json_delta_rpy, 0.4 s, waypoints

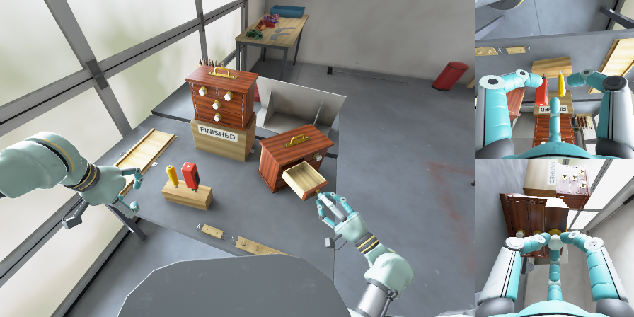R 422 -311 949, 90 43 2, 18 -40 90, 17, tips 0 -16 145, 15 9 146, -14 8 145. L 405 267 1049, 28 -14 -95, -1 99 -15, 43, tips 0 30 133, 25 -15 132, -25 -15 133. Base. Head -4 47. Camera 103 -4 1509, 68 -5 -73, -7 -100 0

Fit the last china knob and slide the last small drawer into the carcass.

{"right": {"position": {"x": 25.8, "y": -0.4, "z": -8.7}, "rotation": {"roll": 0.0, "pitch": -1.1, "yaw": -3.3}, "grip": 0.14, "thumb": {"thumb_x": 1.0, "thumb_y": 25.3, "thumb_z": -16.0}, "index": {"index_x": -35.2, "index_y": -20.6, "index_z": -32.0}, "middle": {"middle_x": 32.8, "middle_y": -17.0, "middle_z": -26.9}}, "left": {"position": {"x": -0.3, "y": -0.5, "z": 0.3}, "thumb": {"thumb_x": 0.0, "thumb_y": -0.1, "thumb_z": 0.0}, "index": {"index_x": 0.1, "index_y": 0.0, "index_z": -0.1}, "middle": {"middle_x": -0.4, "middle_y": 0.3, "middle_z": -0.1}}, "base": {"forward": 0.0, "left": 0.1, "turn_left": 0.0}, "head": {"pan": -0.1, "tilt": 0.0}}
